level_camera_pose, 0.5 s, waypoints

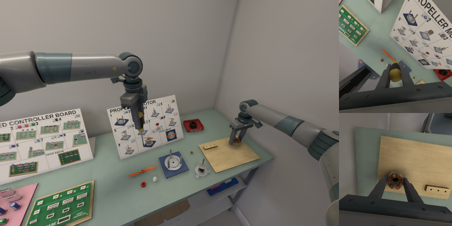R 421 635 596, 0 100 0, -95 0 -30, 56. L -133 380 459, 0 100 0, 27 0 96, 29. Base. Camera 667, 0 57 82, 100 0 0
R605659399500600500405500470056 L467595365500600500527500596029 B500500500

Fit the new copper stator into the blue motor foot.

R593635394500600500405500468045 L467595365500600500527500596019
